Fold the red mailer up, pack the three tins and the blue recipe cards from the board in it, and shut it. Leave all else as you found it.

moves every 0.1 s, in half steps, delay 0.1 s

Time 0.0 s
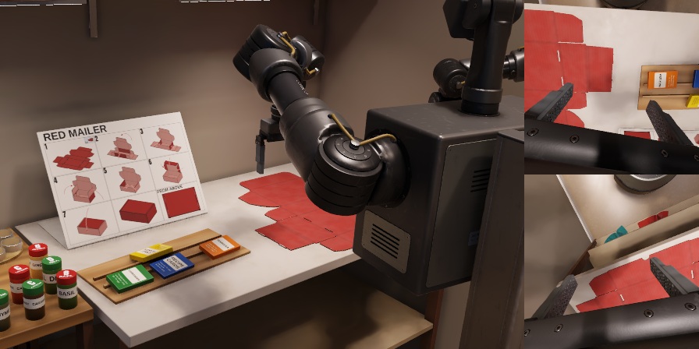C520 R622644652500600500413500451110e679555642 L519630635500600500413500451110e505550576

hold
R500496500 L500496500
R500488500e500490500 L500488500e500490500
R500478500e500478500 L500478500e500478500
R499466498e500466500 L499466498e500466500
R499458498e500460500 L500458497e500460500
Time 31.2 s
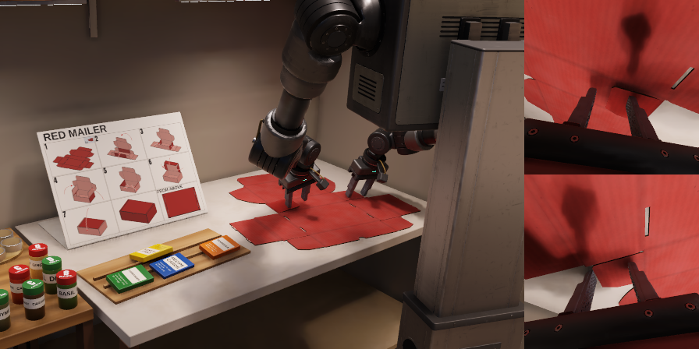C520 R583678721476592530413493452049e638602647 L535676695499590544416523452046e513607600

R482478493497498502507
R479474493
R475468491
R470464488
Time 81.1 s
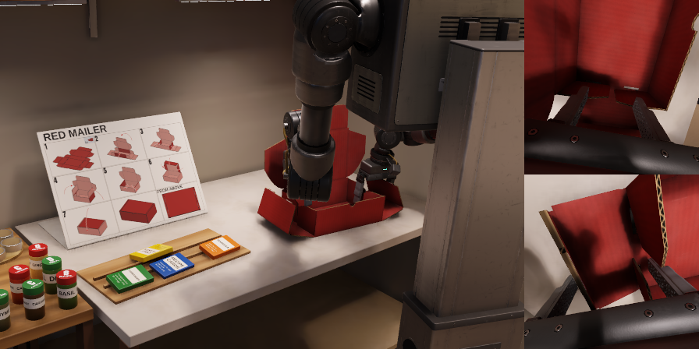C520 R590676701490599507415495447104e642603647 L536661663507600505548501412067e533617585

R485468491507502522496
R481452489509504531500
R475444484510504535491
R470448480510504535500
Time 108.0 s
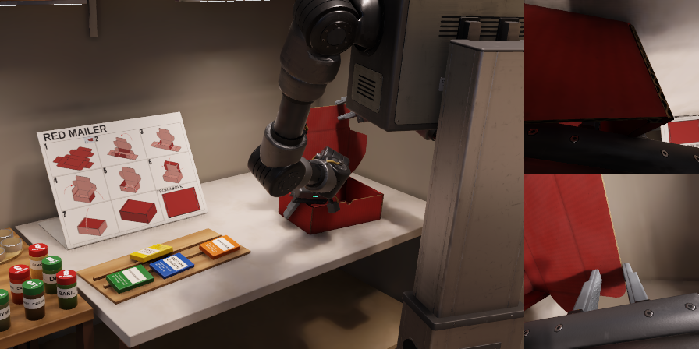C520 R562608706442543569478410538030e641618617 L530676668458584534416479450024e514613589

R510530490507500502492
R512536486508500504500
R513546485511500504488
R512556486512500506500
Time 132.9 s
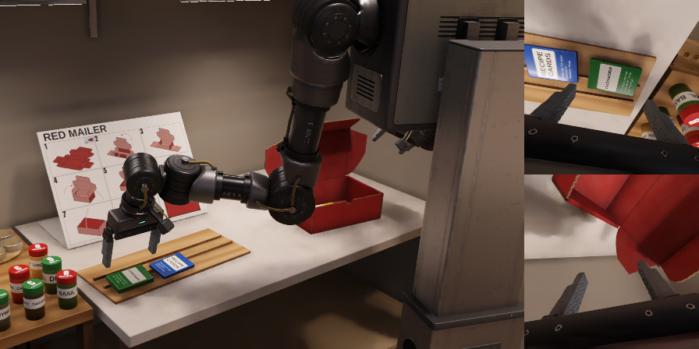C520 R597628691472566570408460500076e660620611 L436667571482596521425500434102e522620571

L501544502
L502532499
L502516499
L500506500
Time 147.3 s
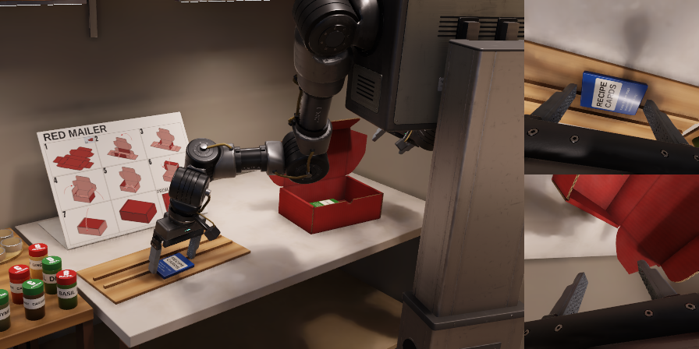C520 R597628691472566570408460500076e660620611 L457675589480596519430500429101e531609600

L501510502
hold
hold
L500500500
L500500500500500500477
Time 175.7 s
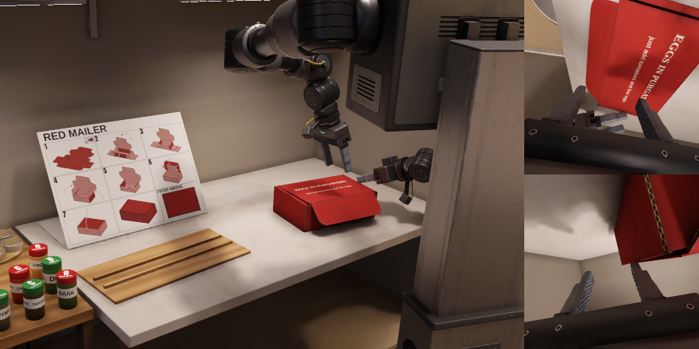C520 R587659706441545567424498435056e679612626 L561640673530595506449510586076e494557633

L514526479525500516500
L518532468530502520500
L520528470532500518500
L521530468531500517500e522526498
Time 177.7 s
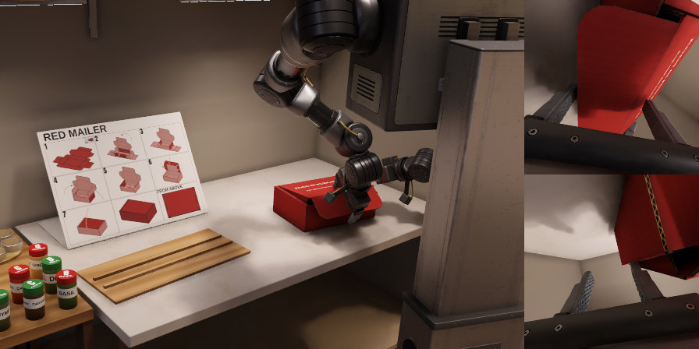C520 R587659706441545567424499435056e679612626 L566662665494573568462435566098e512572632

L495448509473500485500
L493444513471500482500e455462504
L491442517471500482500e460450511
L489444521468498482500e460446511
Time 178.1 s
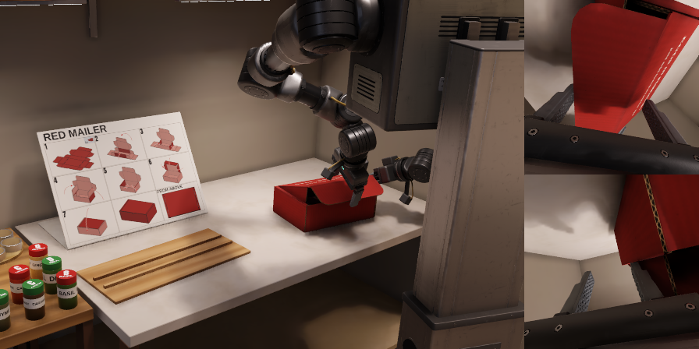C520 R587659706441545568424499435056e680612626 L565650667503585553456453577098e502565633

L489452521467498480500e462448507
L493476513471500482500e470468500
L499496506472500484509
L503502500469500483500
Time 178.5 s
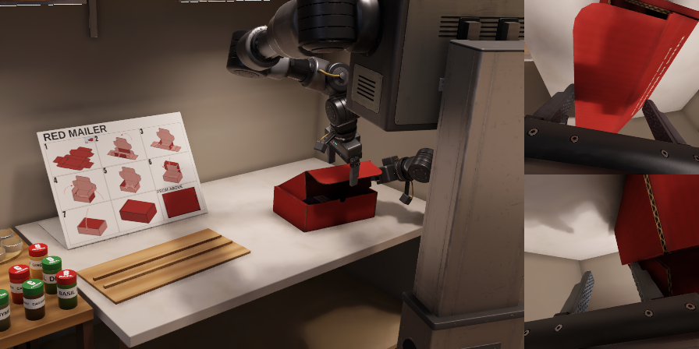C520 R587659706441545568424499435056e680612626 L563643669515594532451479584098e496558633

L503494500468500482500
L502488499467500480500
L502488499466500479500
L500488500467500480500
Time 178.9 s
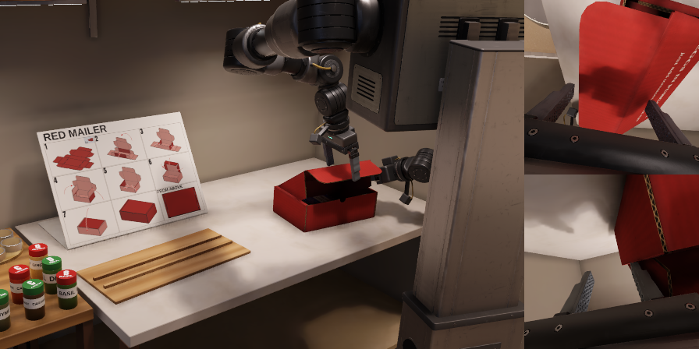C520 R587659706441545567424499435056e680612626 L564641668528596509450506586107e494557633

L498488504471500482500
L498492504483500491500
hold
L501500502
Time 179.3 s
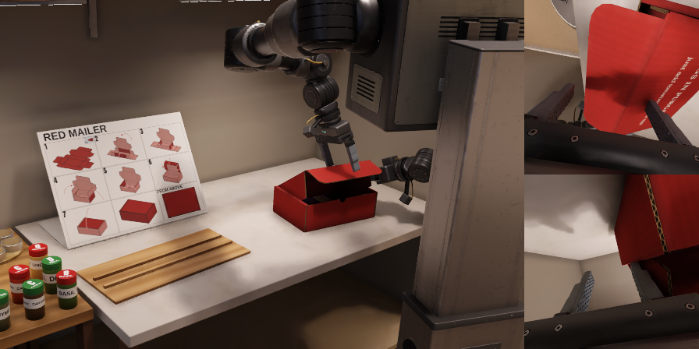C520 R587659706441545568424499435056e680612626 L564639669536593497451522584107e495556634

L500502503500500500500
L500502503
L496508505504500502500
L495516509515500509500
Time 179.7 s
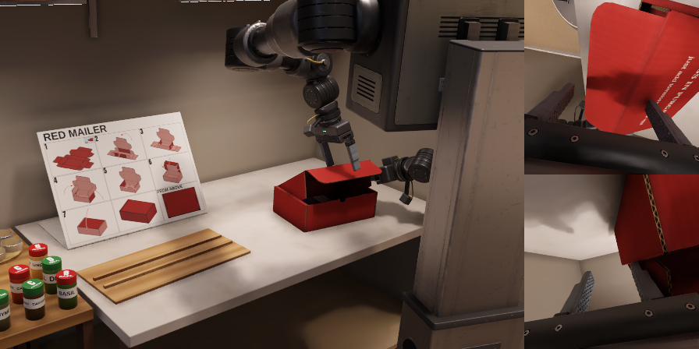C520 R587659706441545568424499435056e680612626 L564639669535593497451522584107e495556634

L493522513520500513485
L494520515517500509500
L493518513517500509470
L494516512524500514500
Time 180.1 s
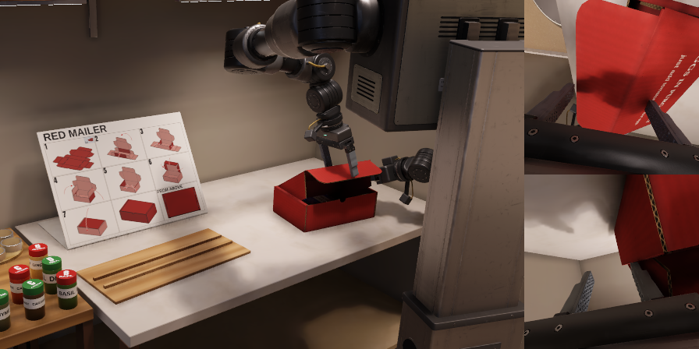C520 R587659706441545567424499435056e680612626 L563642671529595508450508586095e494558633

L496514508530500520485e503502500
L496514508533500520500e506504501
L496514508533500520495
L496514508532500518500
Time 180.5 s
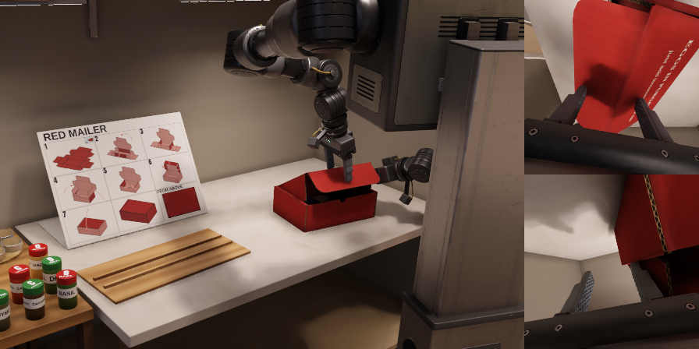C520 R587659706441545568424499435056e679612626 L562645672517594529450483585069e495560633

L495510509531500517495
L495510509528500516500
L495510509525500516495
L495510509525500516500
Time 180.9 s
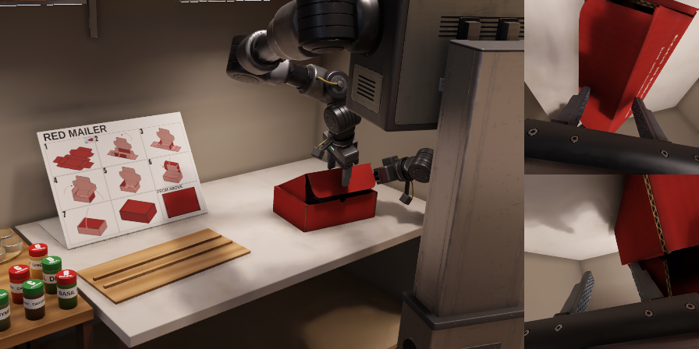C520 R587659706441545568424499435056e679612626 L561647673506588548454460579059e498563633

L495508509524498514495
L496510508523500513500e522512503
L498512507520500513496e522508506
L498512507519500511500
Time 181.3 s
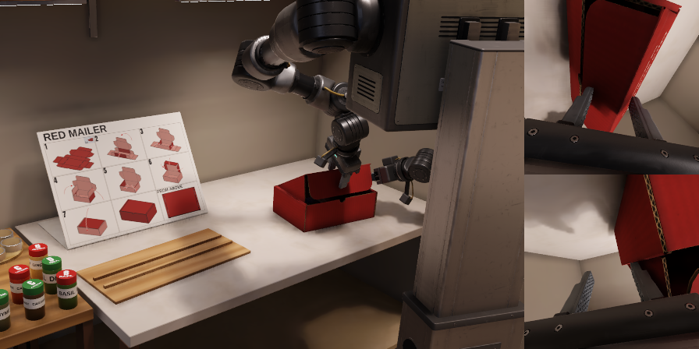C520 R587659706441545568424499435056e680612626 L561648674498578562458443571052e502566633

L499514506515500509497
L500514503512500509500
L500514503509500505497
L500516503509500505500
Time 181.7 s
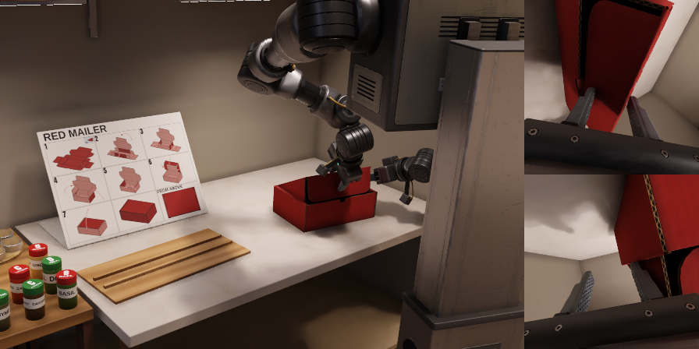C520 R587659706441545568424499435056e679612626 L561650674493572569462434565048e506568633

L500512503
L500508503502500503500
hold
L498504504500500500500
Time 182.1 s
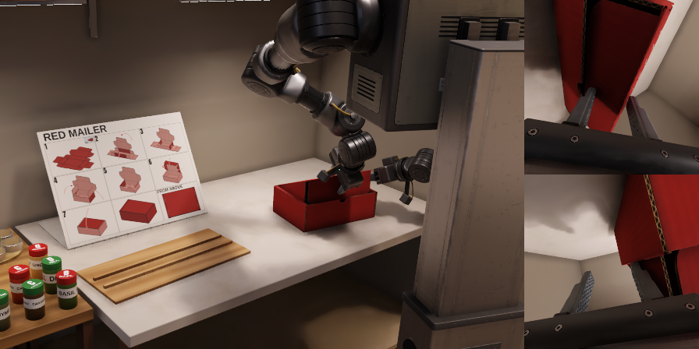C520 R587659706441545568424499435056e679612626 L561652673491569572464430562047e508569633

hold
hold
L500512503501500502500
L502518499501500502503
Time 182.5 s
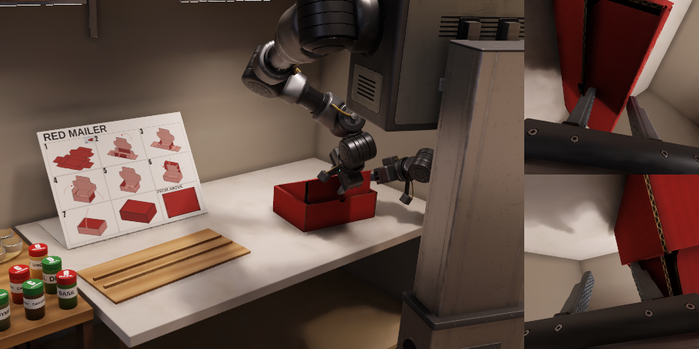C520 R587659706441545568424499435056e679612626 L561652673491568573464430561047e508569633

L503518498491500495500
L502510499476500486500
L500506500470500480500
L502504499467500480497
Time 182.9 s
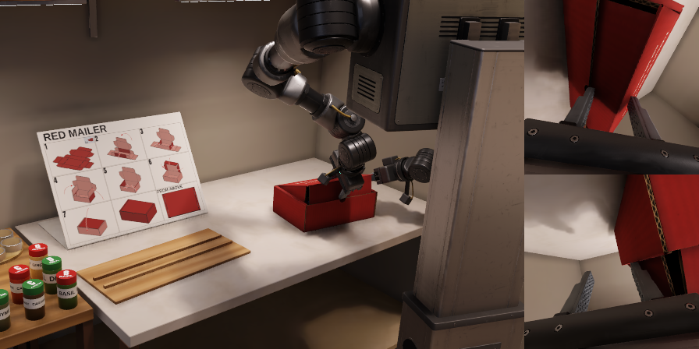C520 R587659706441545567424499435056e679612626 L562654672495575566460438568050e504568632

L505506496467500480500e474484500
L505508494467500480510
R503520498 L507522489468500482508
L509536488472500484500
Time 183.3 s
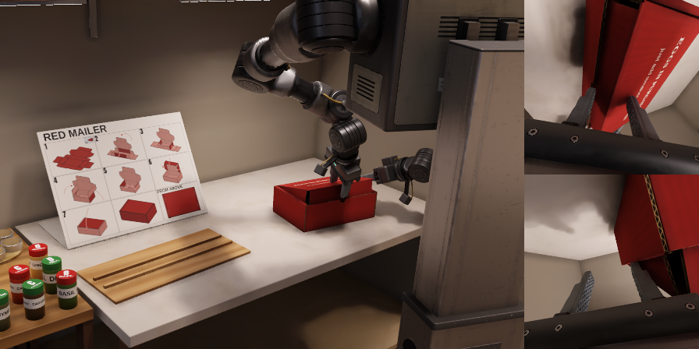C520 R587659706441545567424499435056e680612626 L562655671506588547453461579048e500566632

L505542491483500491500
L502536499
L500524500
hold
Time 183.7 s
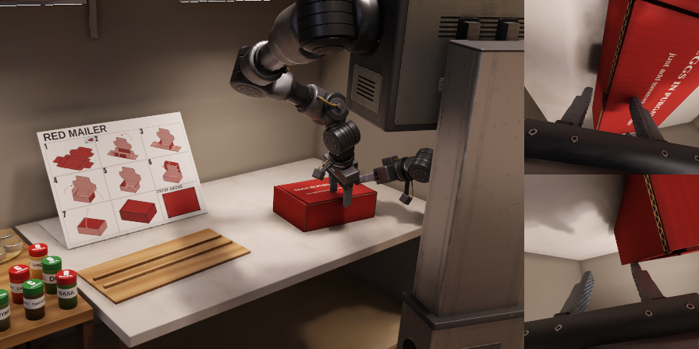C520 R587659706441545567424498435056e680612626 L564663669511592538451472583056e500570630

hold
hold
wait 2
R502490496497502492500 L497466500499500498540e489474509
R504462495497504492540 L491430495499500498540e477452513
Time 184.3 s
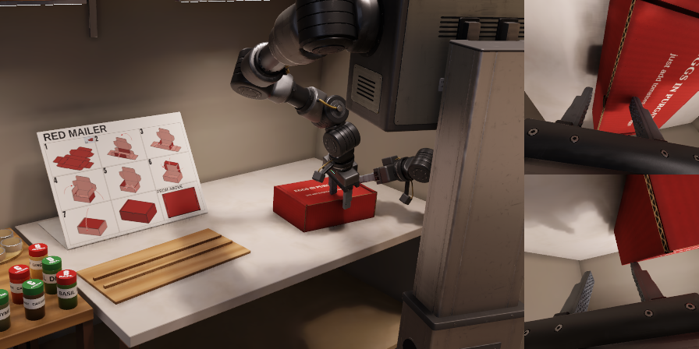C520 R587659706441545567424499435056e680612626 L563662669511592538451471582056e500568631

R504436492498510494540 L475412484500500500540
R509432483495516494540 L457422467500500500534
R510430474492520493531 L447426458
R509432475492524493500 L441430457
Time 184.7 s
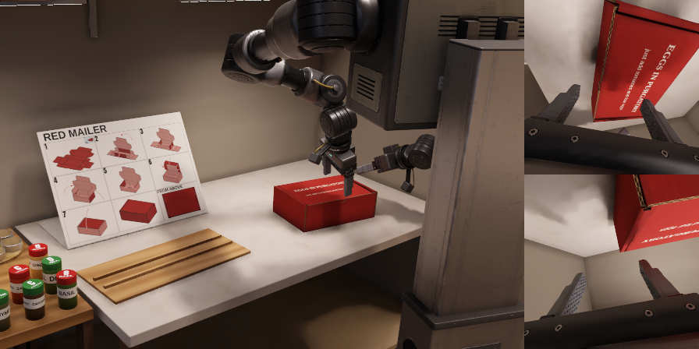C520 R589645703451551571418500443101e682612625 L556644663512592538451472583104e489558631

R510434477494524495500e478512492 L440432458e441444485
R510440477494522495500e472512496 L445436462
R507460487495516496500 L465458474
hold
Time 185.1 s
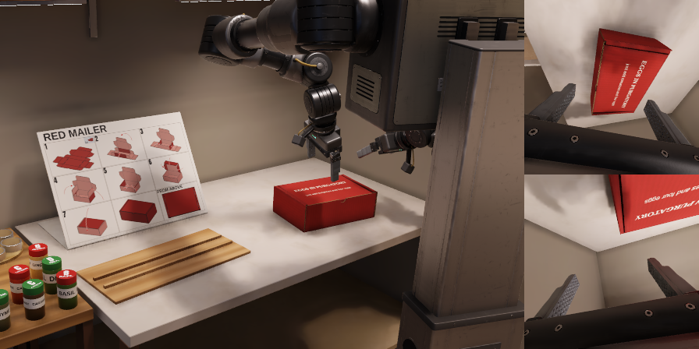C520 R590634698462555574411500454104e678614623 L546633656512592538451472583104e479548627

hold
hold
hold
hold
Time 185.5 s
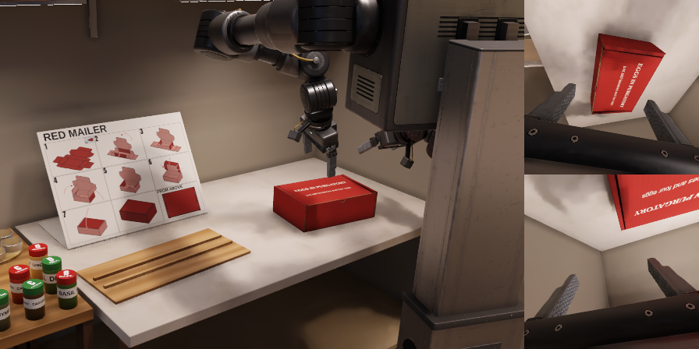C520 R591633698464556575410500456104e677614623 L546632656512592538451472583104e479548627

R500500497 L499498498
R502498496 L499496496
hold
hold
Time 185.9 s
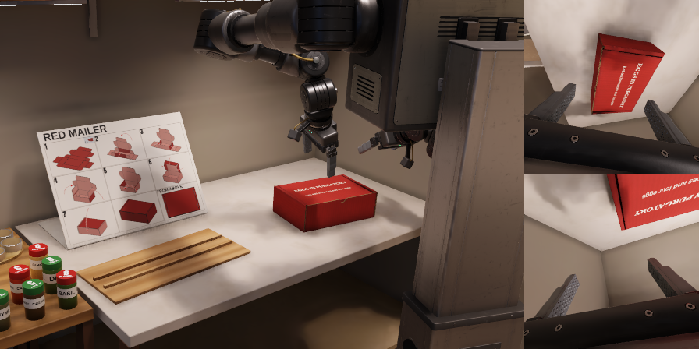C520 R591633698464556575410500456104e677614623 L545632655512592538451472583104e479547627

hold
hold
R499500498
L500500500
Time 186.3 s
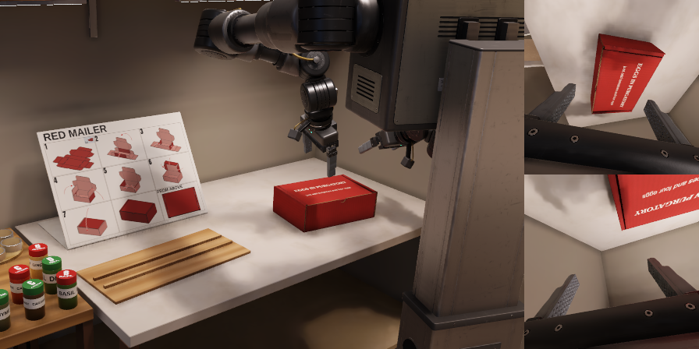C520 R591633698464556575410500456104e677614623 L545632655512592538451472583104e479547627

hold
hold
hold
hold
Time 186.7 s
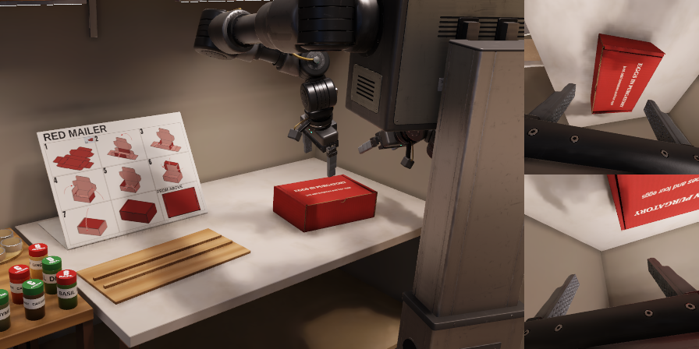C520 R591633698464556575410500456104e677614623 L546632655512592538451472583104e479547627

hold
R500500500
hold
hold
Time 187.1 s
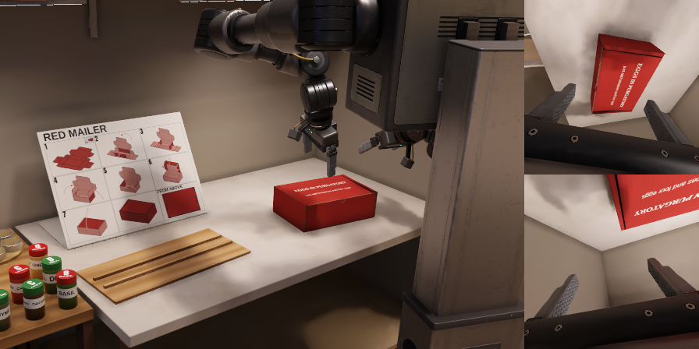C520 R591633698464556575410500456104e677614623 L545632655512592538451472583104e479547627

done
